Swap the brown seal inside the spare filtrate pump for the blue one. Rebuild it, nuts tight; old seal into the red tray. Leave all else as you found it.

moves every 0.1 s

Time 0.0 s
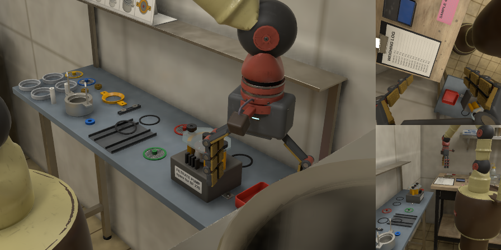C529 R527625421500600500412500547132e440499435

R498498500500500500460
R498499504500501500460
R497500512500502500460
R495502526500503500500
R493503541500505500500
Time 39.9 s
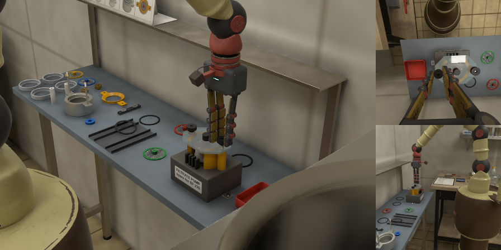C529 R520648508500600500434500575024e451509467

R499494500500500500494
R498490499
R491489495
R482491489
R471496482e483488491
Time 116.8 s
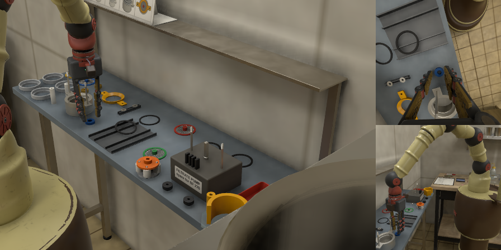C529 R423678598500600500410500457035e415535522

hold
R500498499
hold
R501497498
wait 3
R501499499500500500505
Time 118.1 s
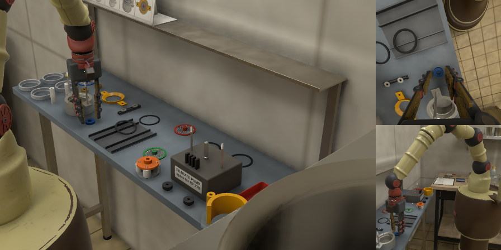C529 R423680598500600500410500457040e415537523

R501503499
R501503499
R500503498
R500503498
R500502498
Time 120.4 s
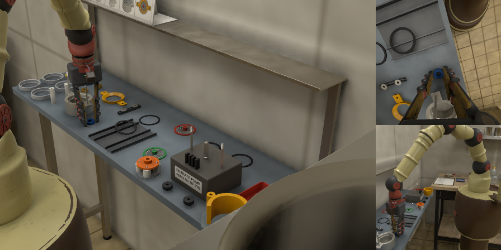C529 R423683598500600500410500457028e415538524

R500490498
R505483495501501500500
R514480487501503500500
R525478476500507500500
R534477467499511500500
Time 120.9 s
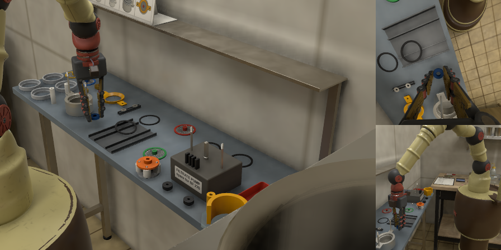C529 R429675592500600500407500463028e418532518

R540476463499514500500
R542475461499515500500
R542475460499516500500
R542476461499515500500
R542477461499515499500
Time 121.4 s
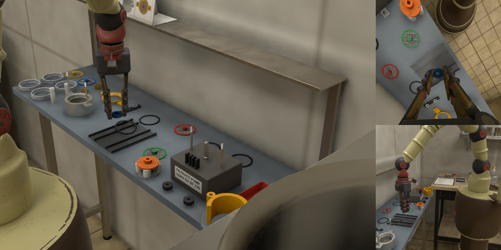C529 R450664573499600500401499488028e426520503

R543477461499515499500
R543476460499516499500
R542476460499516500500
R542477460499516500500
R543478460499515499500
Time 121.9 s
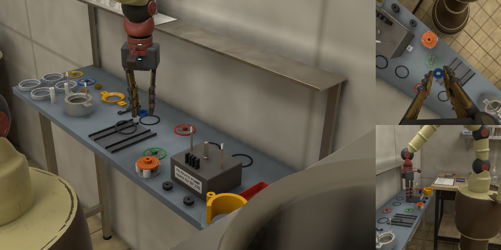C529 R471653554499600500401499515028e433512488

R544478460499515499500
R544479460499516499500
R544481459499516500500
R544484458499516500500
R545487458499515499500
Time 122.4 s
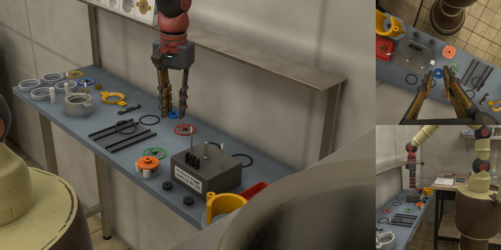C529 R493644534499600501409499541028e438507475

R545491459499515499500
R542500461499515499500
R536511467499514499500
R526520476499511499500
R514522487499506499500
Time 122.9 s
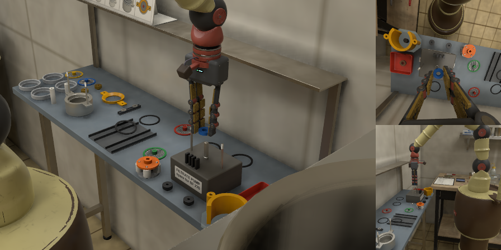C529 R510648518499600500420499560028e447509470

R504517495
R499507499
R498500500
hold
hold
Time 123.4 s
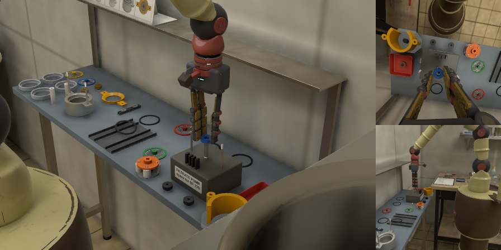C529 R511652518500600500421500561028e449511471

hold
hold
R499499500
R498499500
hold
hold
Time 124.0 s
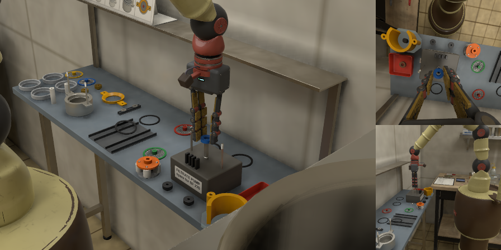C529 R511652518500600500420500561028e449511472

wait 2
R499499500
R499500500
R499501500
R499501499
R499502499
R499503499
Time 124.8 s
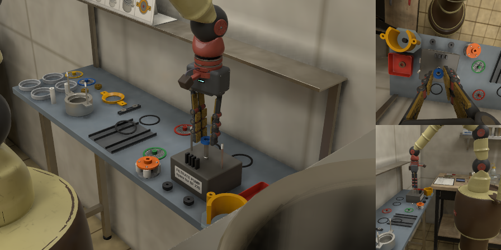C529 R511653518500600500420500561028e450511472

R499504500
R499504500
R499504500
R498504499
R498504499
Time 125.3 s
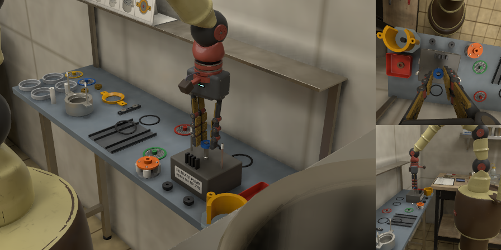C529 R511656518500600500420500561028e451513473

R499504499
R499504499
R499504499
R499505499
R499505500
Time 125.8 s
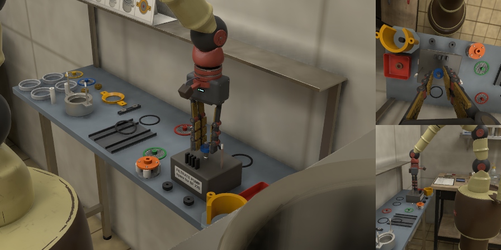C529 R511659518500600499420500561028e452514474

R499504500
R499504500501501499500
R499504499
R499504499
R499504500
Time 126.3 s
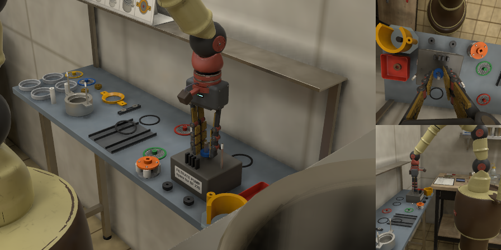C529 R511662518500600500421500561028e453515475

R499504500
R499504499
R499504499
R499505499
R499505499
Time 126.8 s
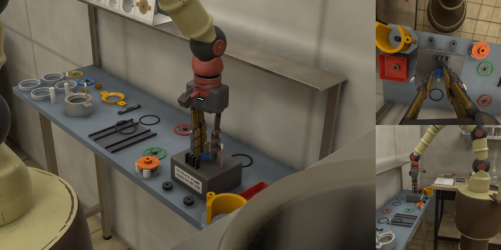C529 R511664518500600500421500561028e454516476

R499499500
hold
hold
R499499499
hold
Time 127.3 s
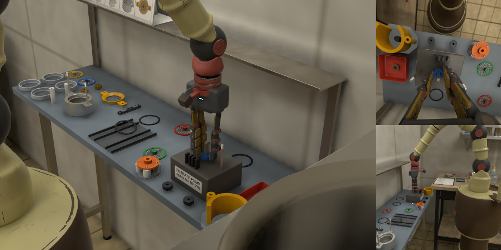C529 R511664518500600500421500561028e454516476

hold
hold
R498499499
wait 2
R499499499
R499500499
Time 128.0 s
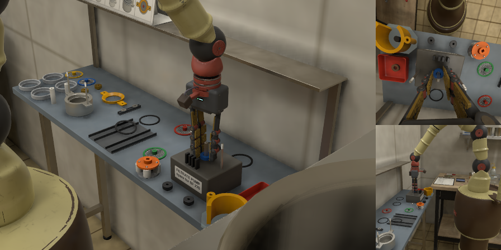C529 R510664518500600500421500561028e454516476

R499501499
R499502500
R499502500
hold
R499500499
hold
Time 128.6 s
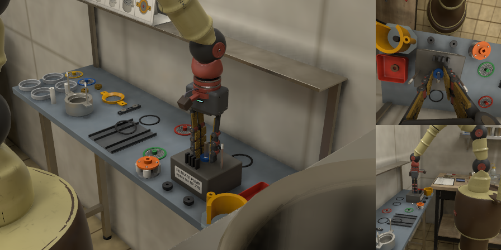C529 R510665518500600500421500561028e455517476

hold
R499498500
hold
hold
R499499499
R499499499500500500512
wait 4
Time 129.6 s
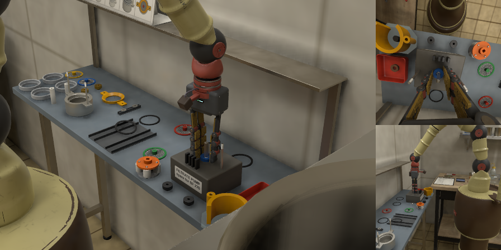C529 R511665518500600500421500561031e455517476

hold
hold
hold
hold
R498497499
R498495499
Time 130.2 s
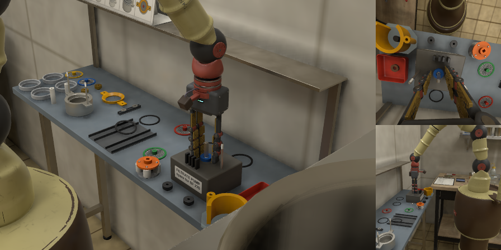C529 R511665518500600500421500561040e455517476

R498485499
R498471500
R496458501500502500500
R492451502500503500500
R486455503500504500500
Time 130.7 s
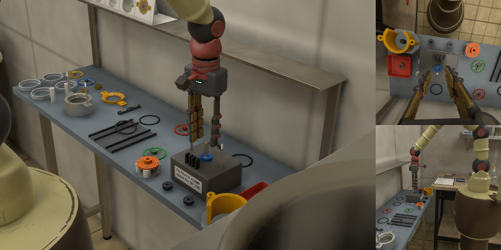C529 R509651518500600500422500563040e447510471

R481465505500504500500
R475482507500505501500
R470498509500505501500
R465514509499505501500
R462527510500504500500
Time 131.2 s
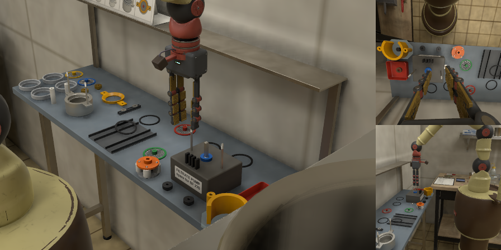C529 R497644522500600500428500569040e438505469

R460535511500504500500
R460537511501504500500
R462537510501504501500
R465536508501504501500
R473530507501503500500
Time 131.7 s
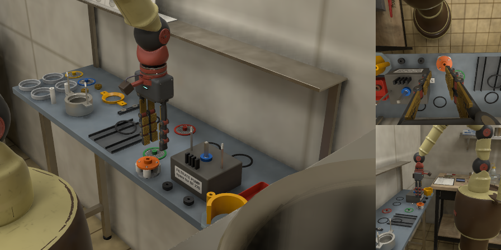C529 R478663528500600500433501574040e437511478

R483522504501503500500
R492511502
R497504500
hold
hold
